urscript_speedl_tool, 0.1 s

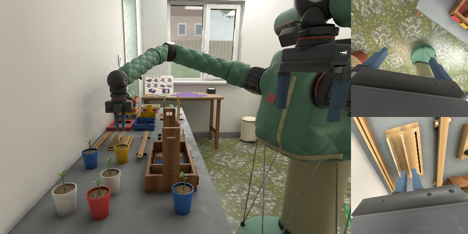R -245 265 897, 0 100 0, 100 0 7, 15. L 264 81 419, 0 100 0, -30 0 95, 110. Base. Camera 351, 0 23 97, 100 -1 0

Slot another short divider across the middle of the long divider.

speedl(in_tool([-0.001, -0.002, 0.045, 0.02, 0.00, 0.06]), a=5) # right
rq_move(221) # right
speedl(in_tool([0.001, -0.004, 0.002, 0.00, 0.00, 0.00]), a=5) # left
rq_move(0) # left
set_base([0.000, 0.000, 0.00])
